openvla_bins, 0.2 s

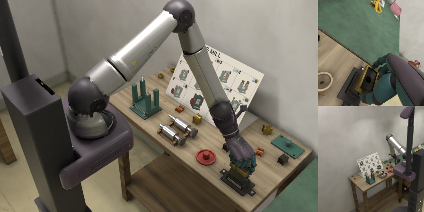R 297 213 1268, 0 76 65, 67 48 -56, 44, tips 15 8 124, 15 88 126, 6 45 62, -10 43 56, -22 42 51. Base. Camera 1085, 0 -76 -65

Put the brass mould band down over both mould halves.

128 131 130 128 128 128 75 128 128 128 128 128 128 128 128 128 128 128 128 128 128 128 128 128 128
